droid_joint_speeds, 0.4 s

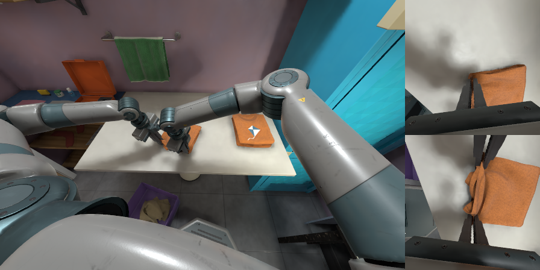R joints 93 -18 -112 89 -98 73 23, 465 223 24, 20 -5 -98, 98 -5 20, 6. L joints 60 76 -78 127 70 -67 -41, 473 373 23, 20 -15 -97, 98 -5 21, 7. Torso joints 661. Base. Head 18 50. Camera 127 27 602, 61 20 -77, 31 -95 0

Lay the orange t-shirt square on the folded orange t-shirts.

[0.04, 0.05, 0.10, -0.03, 0.14, 0.05, -0.13, 0.97, 0.11, -0.03, 0.07, -0.04, 0.21, -0.18, -0.05, 0.97, 0.000, 0.000, 0.000, 0.000, 0.00, 0.00]
